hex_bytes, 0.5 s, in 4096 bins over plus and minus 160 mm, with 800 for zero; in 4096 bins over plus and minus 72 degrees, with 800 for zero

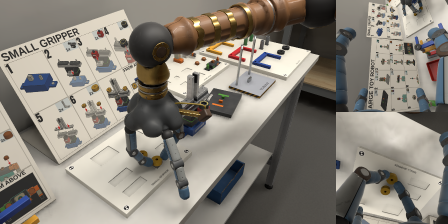R -35 493 507, 0 100 -1, -87 -1 -48, 20, tips 0 -21 178, 128 0 170, 0 19 179, -129 0 170. L -342 201 161, 9 50 86, 96 19 -21, 195, tips 0 110 179, 110 0 179, 0 -110 179, -110 0 179. Camera 1387, -1 58 81, 100 1 0

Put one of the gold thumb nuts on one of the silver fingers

66A5AA5338027FA8E8F92800800800800800800800800800800800800800800800800800800000800800800800800800800800800800800800
